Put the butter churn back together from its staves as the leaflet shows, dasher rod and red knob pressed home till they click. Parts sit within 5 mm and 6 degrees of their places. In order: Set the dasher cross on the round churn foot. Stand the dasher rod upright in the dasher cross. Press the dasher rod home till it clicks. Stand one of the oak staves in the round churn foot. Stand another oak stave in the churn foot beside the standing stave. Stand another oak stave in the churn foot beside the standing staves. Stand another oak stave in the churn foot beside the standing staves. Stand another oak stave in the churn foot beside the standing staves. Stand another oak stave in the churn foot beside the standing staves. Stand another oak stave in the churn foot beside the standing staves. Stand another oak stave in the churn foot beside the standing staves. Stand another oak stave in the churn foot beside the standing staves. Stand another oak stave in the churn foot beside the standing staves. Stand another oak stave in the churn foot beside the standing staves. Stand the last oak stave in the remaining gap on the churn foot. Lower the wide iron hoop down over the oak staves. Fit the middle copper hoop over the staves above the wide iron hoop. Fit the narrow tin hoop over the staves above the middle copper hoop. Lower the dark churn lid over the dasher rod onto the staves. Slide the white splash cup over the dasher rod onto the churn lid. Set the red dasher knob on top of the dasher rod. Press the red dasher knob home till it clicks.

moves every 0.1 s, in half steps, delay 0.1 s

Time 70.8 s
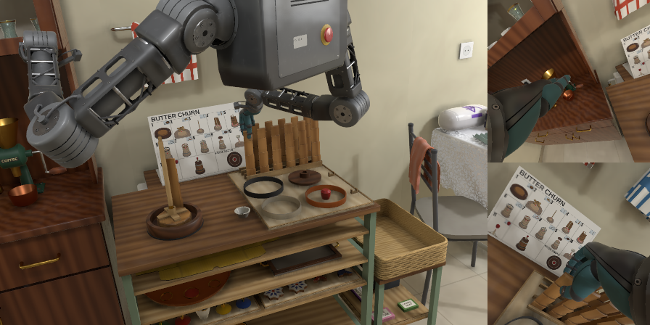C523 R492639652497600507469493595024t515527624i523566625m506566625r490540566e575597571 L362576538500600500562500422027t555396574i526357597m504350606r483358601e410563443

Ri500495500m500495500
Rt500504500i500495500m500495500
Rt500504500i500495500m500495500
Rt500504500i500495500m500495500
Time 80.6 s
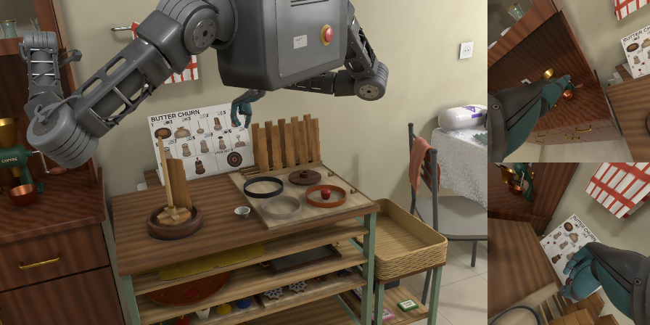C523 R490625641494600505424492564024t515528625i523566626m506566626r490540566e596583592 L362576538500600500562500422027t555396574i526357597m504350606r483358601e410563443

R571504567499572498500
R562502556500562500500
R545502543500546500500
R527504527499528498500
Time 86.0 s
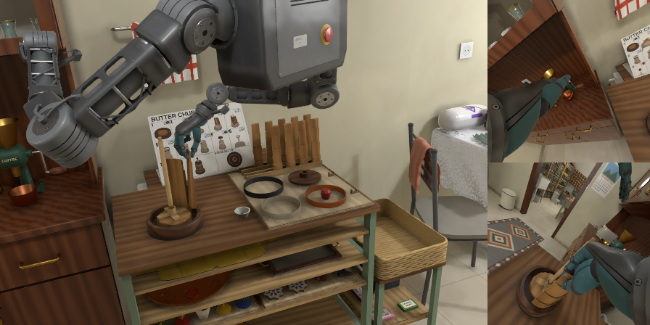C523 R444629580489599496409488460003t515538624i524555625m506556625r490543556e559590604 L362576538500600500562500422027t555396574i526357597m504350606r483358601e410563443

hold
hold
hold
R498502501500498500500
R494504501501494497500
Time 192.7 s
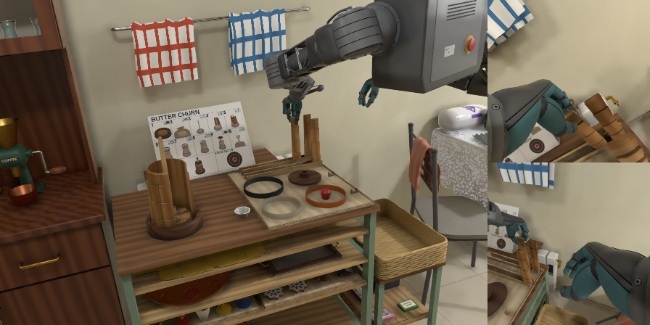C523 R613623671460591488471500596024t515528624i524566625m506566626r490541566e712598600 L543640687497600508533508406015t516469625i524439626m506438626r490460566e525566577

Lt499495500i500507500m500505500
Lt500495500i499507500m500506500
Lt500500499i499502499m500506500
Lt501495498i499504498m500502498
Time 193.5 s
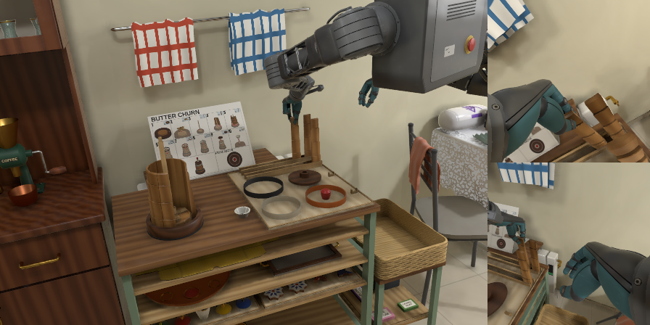C523 R613623671460591488471500596024t515528624i524566625m506566626r490541566e712598600 L543640687497600508534508406003t514466625i523449626m506446624r490460564e524566577

L495442493500498500500t503479492r500500497
L485436480r500500497
L470450456
L452472429500496500500t503481493i498511496m500508497r500499497
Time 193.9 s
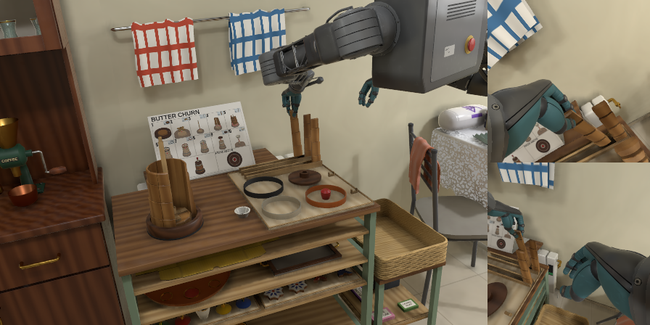C523 R613623671460591488471500596024t515528624i524566625m506566626r490541566e712598600 L542632686497600508534508406002t514464624i524447626m506445625r490460561e519563575

L436488408500494500500
L427496394500494500500e417492405
L425498389499494498500r500499498e422488397
L424500387499494498500e432484394
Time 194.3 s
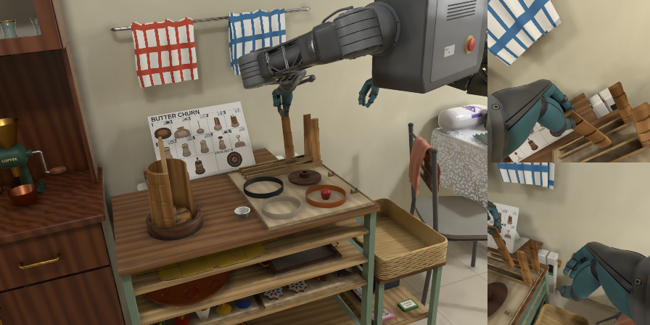C523 R613623671460591488470500596024t515528624i524566625m506566626r490541566e712598600 L530626668496600508537509408002t515463624i524447626m506445625r490459557e503561560

L422502388500494500500
L422500388500494500500
L424502387498492501500
L424500387498492501500e469476385
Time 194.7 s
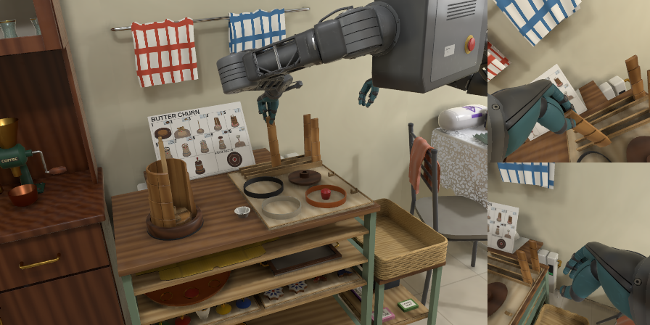C523 R613623671460591488470500596024t515528624i524566625m506566626r490541566e712598600 L514626645496600509541510409002t515463624i524447626m506445625r490458556e490559537

L425502389500494500500
L423500390500494500500
L423500390500494500500
L423500390500494500500
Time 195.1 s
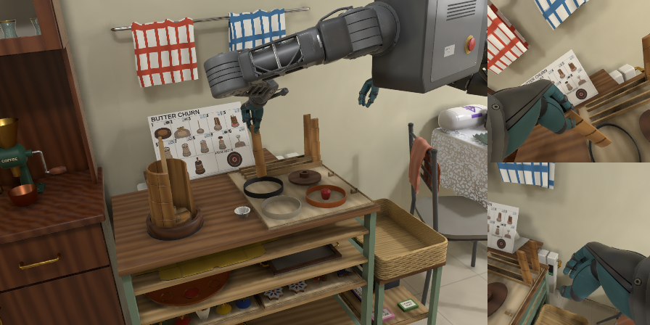C523 R613623671459591488470500596024t515528624i524566625m506566626r490541566e712598600 L498626623495599509546510412002t515463624i524447626m506445625r490458556e486555513

L422500388500494500500e513464390
L424500387500492500500
L424498387500492500500
L424502387500494500500
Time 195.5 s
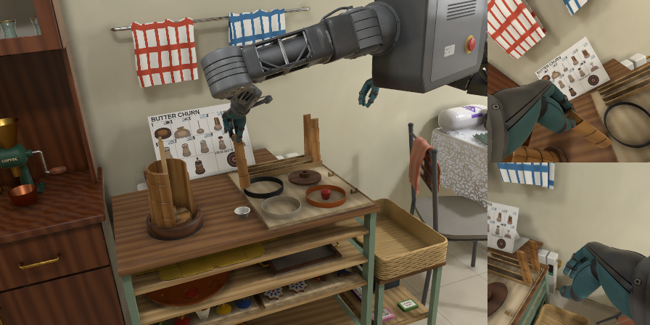C523 R613623671460591488470500596024t515528624i524566625m506566626r490541566e712598600 L485626603494599509549511413002t515463624i524447626m506445625r490458556e488548490

L422500388502494499500
L422500388502492499500
L422500388500492500500
L425502389501494502500
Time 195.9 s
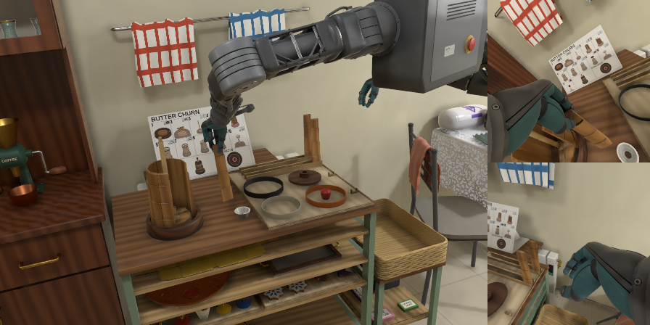C523 R613623671460591488470500596024t515528624i524566625m506566626r490541566e712598600 L469626581494599509553511416002t515463624i524447626m506445625r490458556e495542472

L425504393501494502500
L430506400501494502500
L435506426500494500500
L437508462500496500500
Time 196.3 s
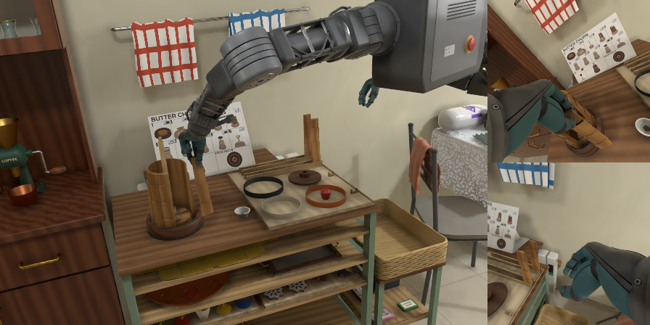C523 R613623671460591488470500596024t515528624i524566625m506566626r490541566e712598600 L452627557493599509557512419002t515463624i524447626m506445625r490458556e502537462

L444510501
L455510526500498500500
L472508530
L486502517
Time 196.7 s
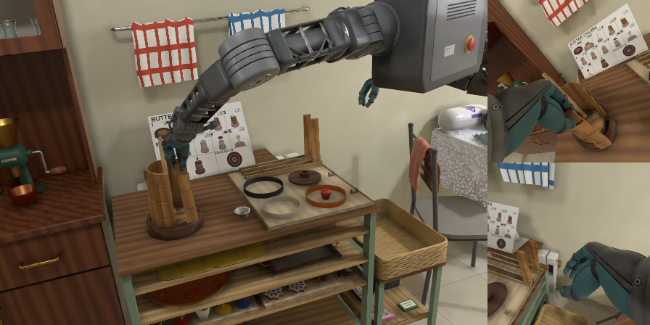C523 R613623671460591488471500596024t515528624i524566625m506566626r490541566e712598600 L442629553493599510558512420002t515463624i524447626m506445625r490458556e500539465

L495500504
hold
hold
hold
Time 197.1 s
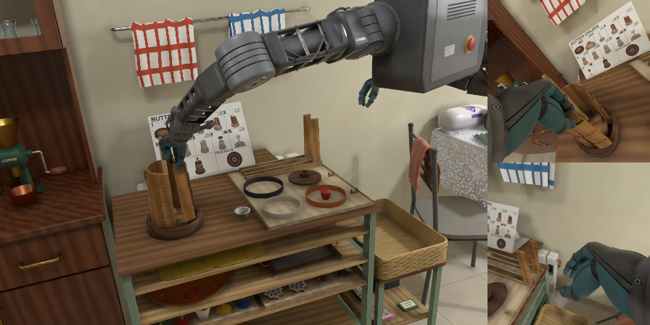C523 R613623671460591488471500596024t515528624i524566625m506566626r490541566e712598600 L439629556493599509559512420002t515463624i524447626m506445625r490458556e498540467

hold
hold
L497502499499500503500
L494504501496500506500
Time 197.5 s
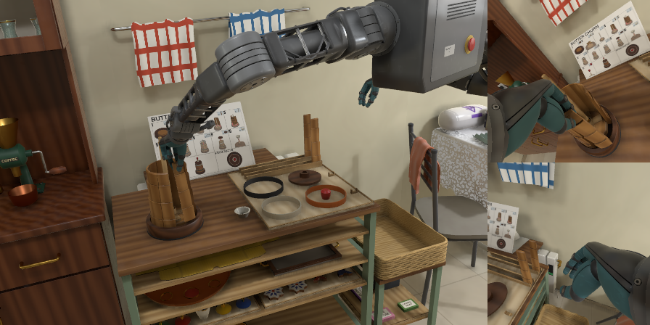C523 R613623671460591488471500596024t515528624i524566625m506566626r490541566e712598600 L439629556493599509559512420002t515463624i524447626m506445625r490458556e498540467

L492504501494500507500
L491504504494498507500
L488504503496500506500
L489504505
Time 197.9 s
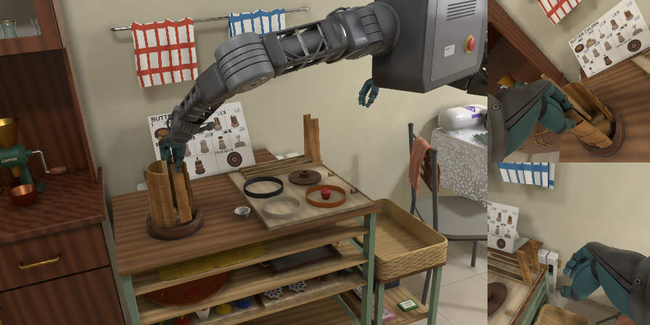C523 R613623671460591488471500596024t515528624i524566625m506566626r490541566e712598600 L437630556489599506559512420002t515463624i524447626m506445625r490458556e498540468

L492504506499504503500
L493506505
L493510503500504500500
L495510502
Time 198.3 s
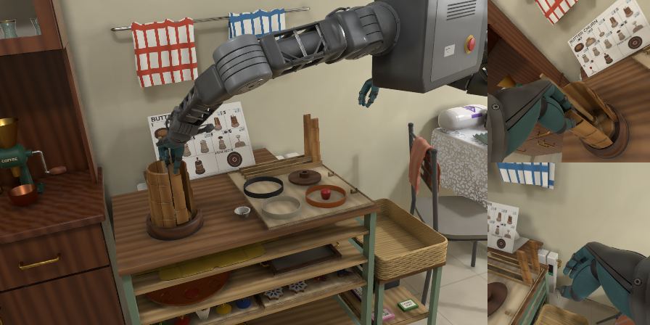C523 R613623671460591488471500596024t515528624i524566625m506566626r490541566e712598600 L436631557487599505557512419002t515463624i524447626m506445625r490458556e497541469

L497512503500502500500
L499512503498502501500
L498512501
L497510499499502498500
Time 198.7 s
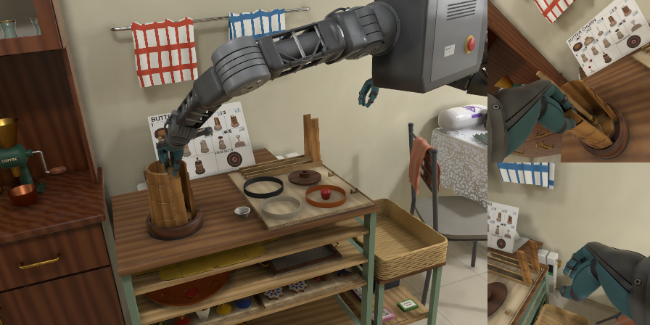C523 R613623671460591488471500596024t515528624i524566625m506566626r490541566e712598600 L435634558487599505556512418002t515463624i524447626m506445625r490458556e496543471

L497512499499502498500
L496512502
L497512503498502501500
L497510503
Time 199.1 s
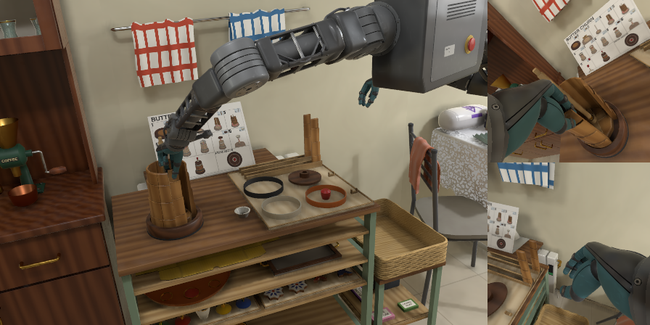C523 R613623671460591488471500596024t515528624i524566625m506566626r490541566e712598600 L434636558488599505555511417002t515463624i524447626m506445625r490458556e495543472

L496510502499502498500
L496512502
L498508501499500498500
hold
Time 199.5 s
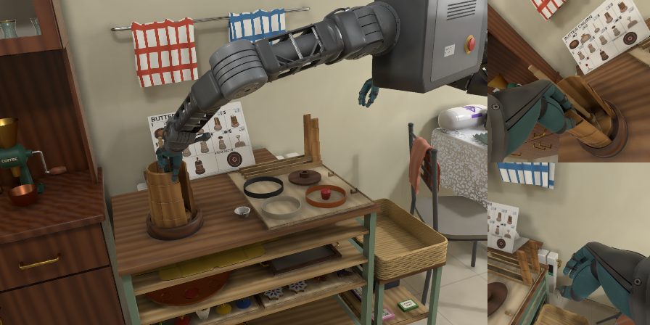C523 R613623671460591488471500596024t515528624i524566625m506566626r490541566e712598600 L434638558489599504554510416002t515463624i524447626m506445625r490458556e494545474

L502500499500500500500
L502500499
Lt503482493i497510496m499509495r499499500
hold
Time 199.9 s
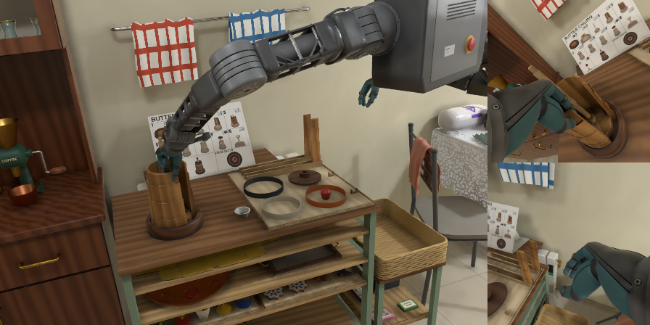C523 R613623671460591488471500596024t515528624i524566625m506566626r490541566e712598600 L434638559489599504554510416002t515463624i524447626m506445625r490458556e494545474

hold
hold
L501500497t501488496i498507497m500505497
Lt500497499i500502499m500501499
Lt500501500i500498500m500498500
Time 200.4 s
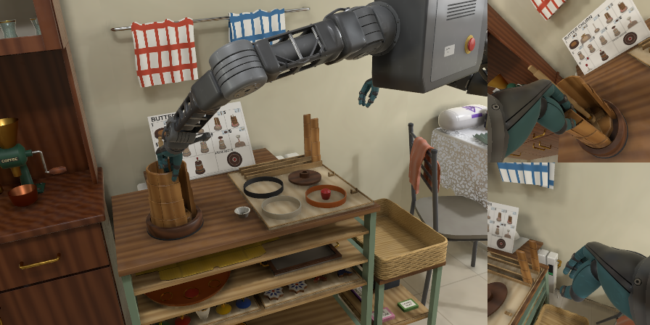C523 R613623671460591488471500596024t515528624i524566625m506566626r490541566e712598600 L434638558489599504554510416003t515464624i524446626m506445625r489457556e494544474

Lt500503500i500496500m500497500
Lt500506500i500492500m500494500r500501501
Lt500510500i500488499m500491500r500501505
Lt500505500i500492499
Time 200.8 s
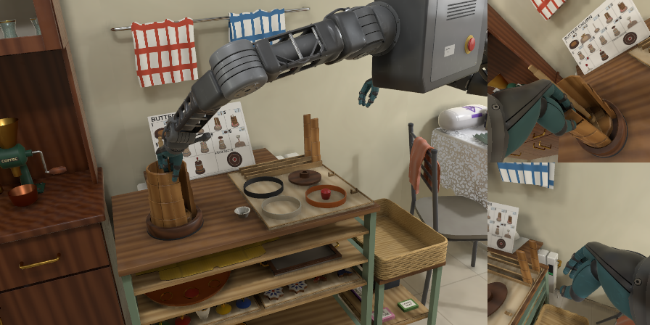C523 R613623671460591488471500596024t515528624i524566625m506566626r490541566e712598600 L434639558489599504554510416011t515467624i524442626m506441625r489457556e495544473

Li500496500r501501505
L500486500r501501505
L500462500r500501504
L504444494r500501503
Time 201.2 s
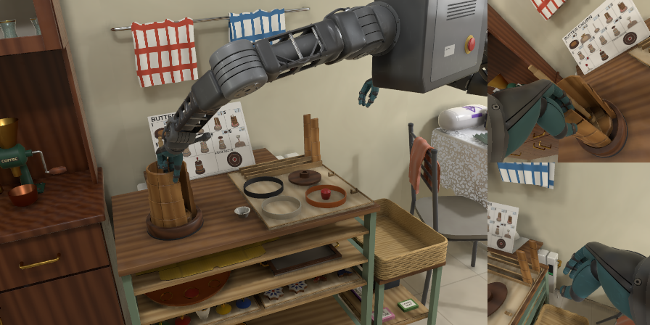C523 R613623671460591488471500596024t515528624i524566625m506566626r490541566e712598600 L434638558489599504554510416023t515473624i524434626m506434625r490459563e495544473

L512442484
L529454485
L543470503499502498500
L559486535499504498500
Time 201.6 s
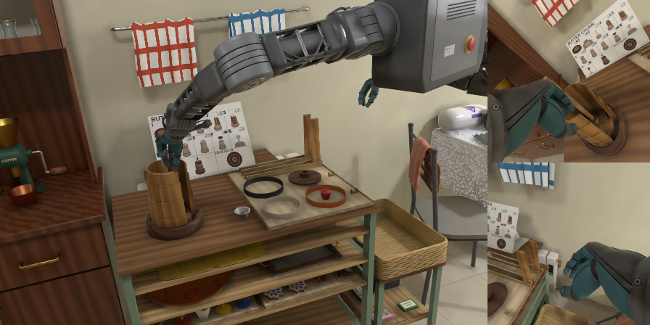C523 R613623671460591488470500596024t515528624i524566625m506566626r490541566e712598600 L437627556488599504554510416023t515472624i524434626m506434625r490460566e498540467

L575498566499504498500
L588502586501506497500
L594502594501506497500
L596502595501506497500
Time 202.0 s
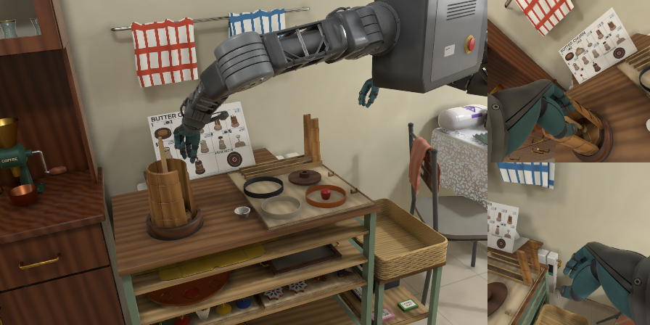C523 R613623671460591488471500596024t515528624i524566625m506566626r490541566e712598600 L451625567489599504552509415023t515472624i524434626m506434625r490460566e497540468

L596502595499506498500
L596502595499506498500e472528556
L596502595501506497500e471526567
L597502597501506497500e472532576
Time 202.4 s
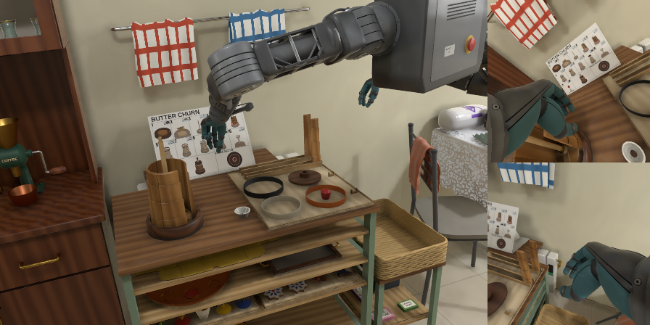C523 R613623671460591488471500596024t515528624i524566625m506566626r490541566e712598600 L470626586491599505548509413023t515472624i524434626m506434625r490460566e492546478

L597502597499506498500e476540585
L599502596499508498500e481542591
L596500595e485538596
L594502594502506499500e492538602
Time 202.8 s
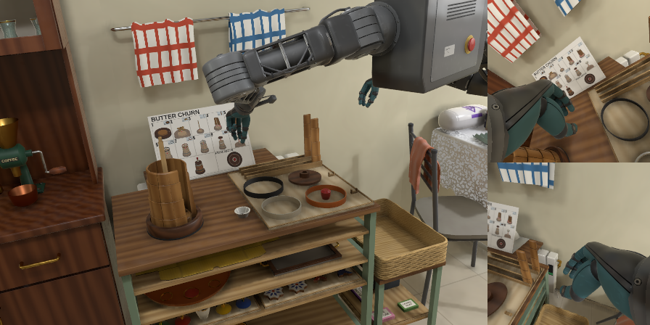C523 R613623671460591488471500596024t515528624i524566625m506566626r490541566e712598600 L490626605492600506545508411023t515472624i524434626m506434625r490460566e488553495

L596500595501506497500
L596500595499508498500
L596500595499506498500
L596502595502506499500e524530614
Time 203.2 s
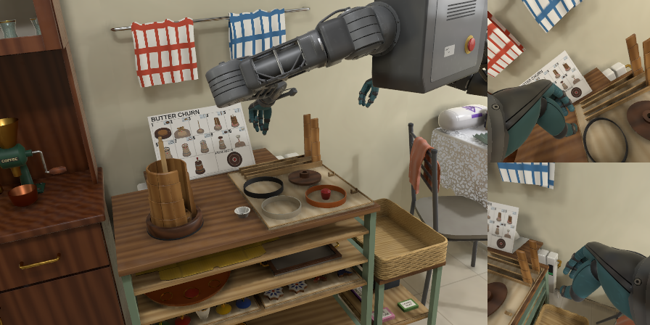C523 R613623671460591488471500596024t515528624i524566625m506566626r490541566e712598600 L510626624494600506541508409023t515472624i524434626m506434625r490460566e487561516

L596502595502506499500e533524615
L596500595502506499500e541520613
L596500595501506497500e550520609
L596500594501506497500e557518606
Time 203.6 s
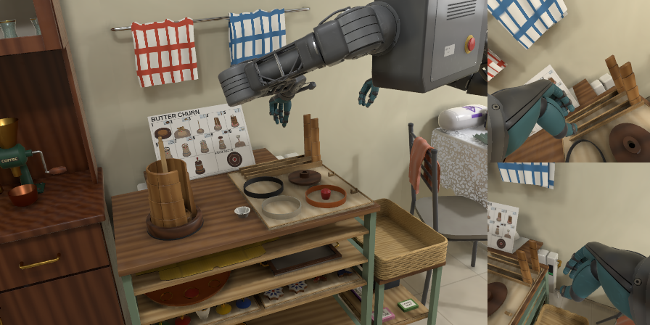C523 R613623671460591488471500596024t515528624i524566625m506566626r490541566e712598600 L529626643495600507537508408023t515472624i524434626m506434625r490460566e494566539

L596500594502506499500e565514603
L595500592502506499500e571508598
L591500587502506499500
L576500574
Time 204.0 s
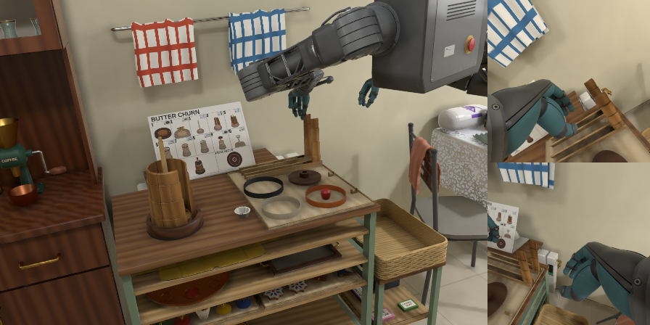C523 R613623671460591488471500596024t515528624i524566625m506566626r490541566e712598600 L549626662497600507534508406023t515472624i524434626m506434625r490460566e507569560

L558500558500504500500
R500500500 L535500535
L514500516502502499500
L502500504
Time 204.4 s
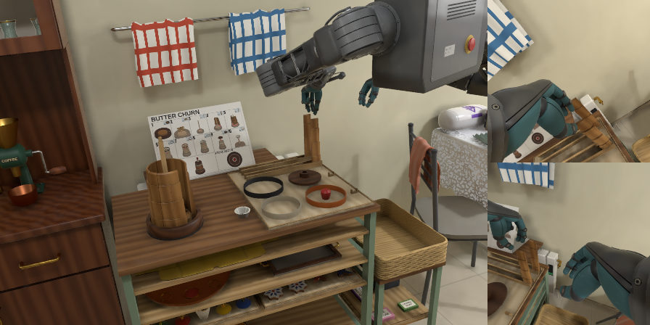C523 R613623671460591488471500596024t515528624i524566625m506566626r490541566e712598600 L561627673497600507531507405023t515472624i524434626m506434625r490460566e519570572

hold
hold
hold
hold
L500522500500496500500
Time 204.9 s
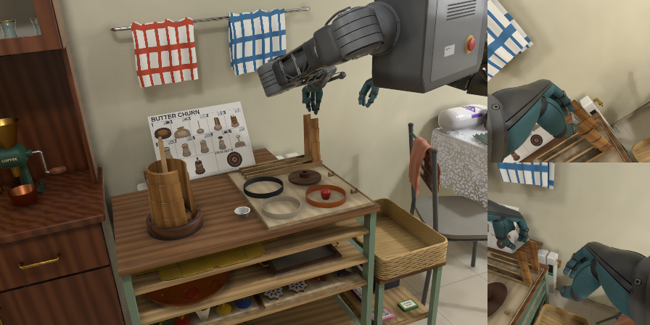C523 R613623671460591488471500596024t515528624i524566625m506566626r490541566e712598600 L562626674498600508531508405023t515472624i524434626m506434625r490460566e520570572

L503542501500492500500e518514505
L503554501500492500500e519518505
L501548502e516516502
L500542500
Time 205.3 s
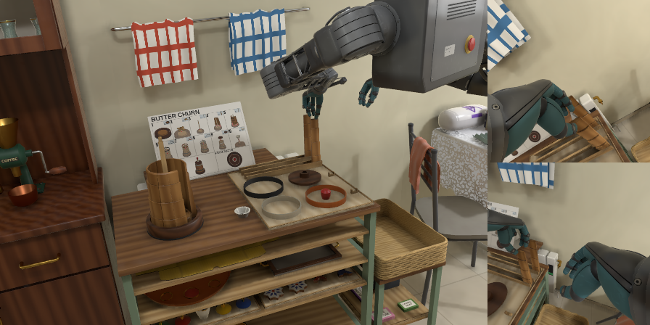C523 R613623671460591488471500596024t515528624i524566625m506566626r490541566e712598600 L562632675497600507534508406023t515472624i524434626m506434625r490460566e522572572

L500530500
L500518500
hold
hold
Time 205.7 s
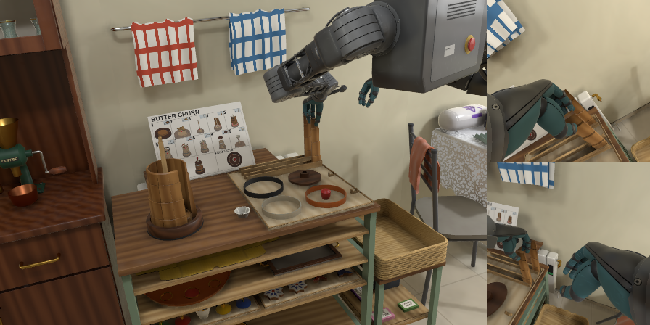C523 R613623671460591488471500596024t515528624i524566625m506566626r490541566e712598600 L562639675497600508535508407023t515472624i524434626m506434625r490460566e524575572

hold
Lt500495500i500506500m500504500
hold
Li500506499m500504500
Lt500496500i500506499m500504500
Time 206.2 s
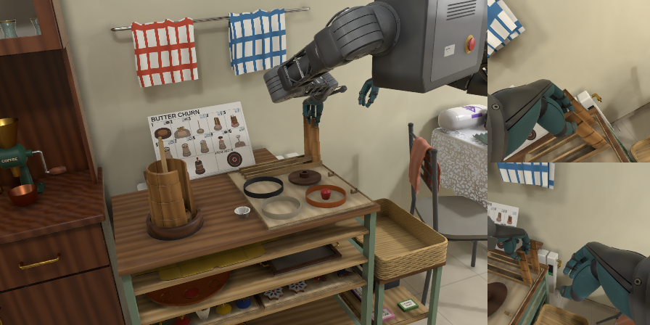C523 R613623671460591488471500596024t515528624i524566625m506566626r490541566e712598600 L562640675497600508535508407016t515469624i524438626m506437625r490460566e524575572

Lt500496500i500505500m500504500
Lt500496500m500504500
Lt500496500i499504500m500504500
Lt500501500i499501500m500504500
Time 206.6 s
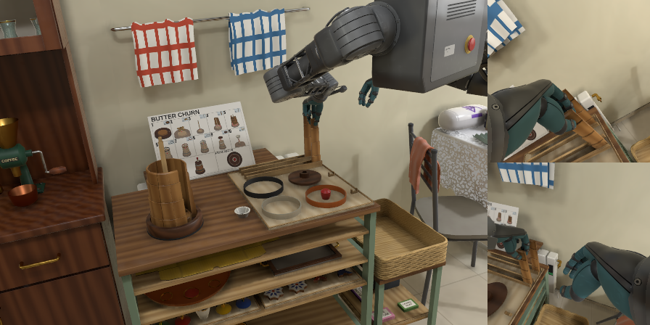C523 R613623671460591488471500596024t515528624i524566625m506566626r490541566e712598600 L562640675497600508535508407007t515465624i524444626m506442625r490460566e524575572

Lm500505500
Lt501494498i500503499m500501499
Lt502485496i499506498m500502498r500500498
Lt502479493i498509497m500505497r500500497
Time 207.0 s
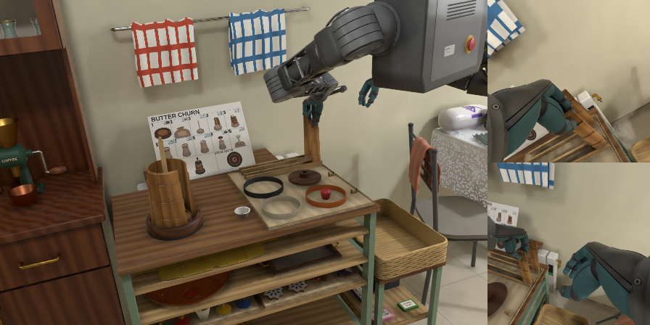C523 R613623671460591488471500596024t515528624i524566625m506566626r490541566e712598600 L562640675497600508535508407006t515466625i523445626m506445626r490460566e524575572

L500486500i498510496m500508496r500500497
L500462500i498511496r500500497
L493442494500498500500r500500497
L484436483500496500500r500500497
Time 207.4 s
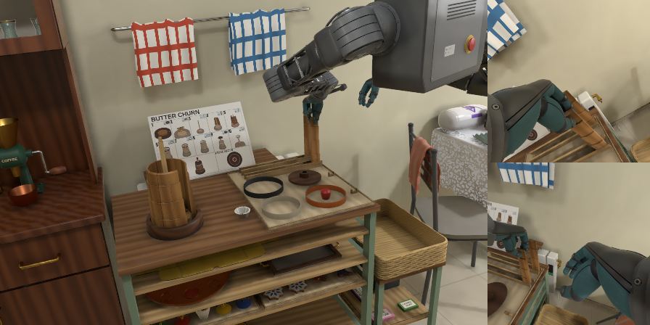C523 R613623671460591488471500596024t515528624i524566625m506566626r490541566e712598600 L562638675497600508535508407003t515462624i524445626m507444625r490460562e523574572

L463448461500492500500r500499497e451478473
L441468436500488500500e435486452
L424486416500484500500e428494431
L415494406500482500500t503482493r500499498e428500416
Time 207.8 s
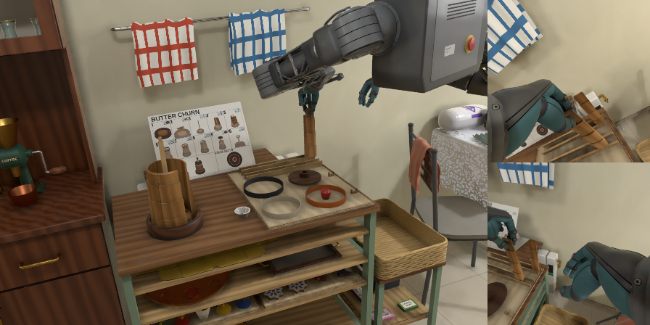C523 R613623672460591488470500596024t515528624i524566625m506566626r490541566e712598600 L555626668497600508540509409003t515463624i524446626m507444625r490459558e514570567

L411496401500480500500e434496409
L408498400498480501500e439494405
L410498400498480501500r500499499e446490401
L411500401500480500500e452490396
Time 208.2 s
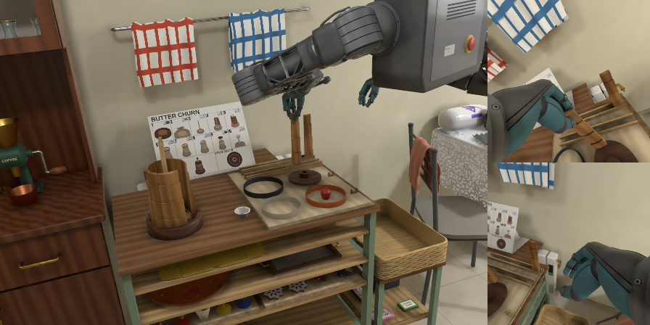C523 R613623671460591488470500596024t515528624i524566625m506566626r490541566e712598600 L537625648495600508552509415002t515462624i524446626m507444625r490458556e500570549

L409502402500480500500e458484394
L408504400498480501500e466482393
L410504400498482501500e473478389
L410504400501482502500e480472391
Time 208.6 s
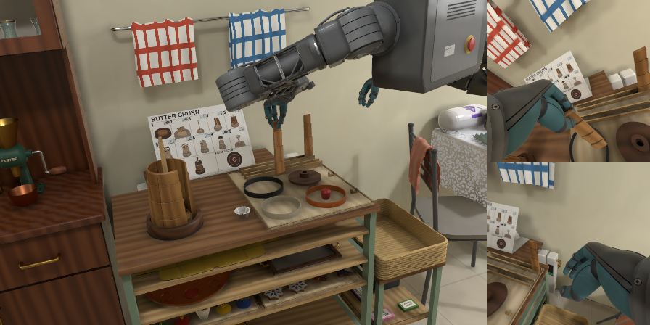C523 R613623671460591488470500596024t515528624i524566625m506566626r490541566e712598600 L519625628494600508563510423002t515462624i524446626m507444625r490457556e491567527

L408504400501480502500e488468392
L408502400500480500500e495464395
L410502400500480500500e503462396
L410504400498480501500e507458401
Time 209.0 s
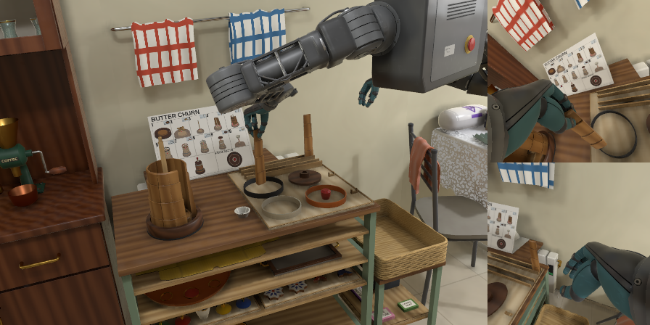C523 R613623671460591488470500596024t515528624i524566625m506566626r490541566e712598600 L500626608492599507572511432002t515462624i524446626m507444625r490457556e488561505

L410504400498480501500
L408502400501480502500
L408502400501480502500
L410502400501480502500
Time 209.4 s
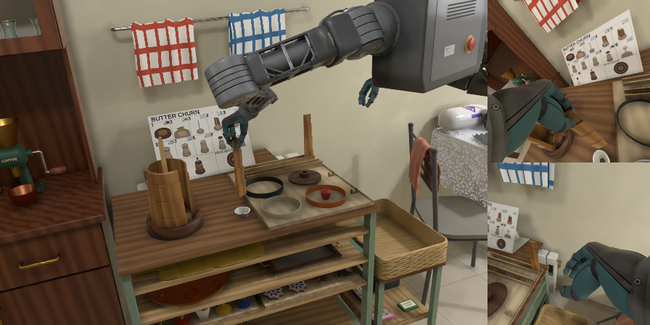C523 R613623671460591488470500596024t515528624i524566625m506566626r490541566e712598600 L482626588491599506581511443002t515462624i524446626m507444625r490457556e490552485

L409504402500480500500
L409504402500480500500
L411504421501484502500
L414506448501488502500
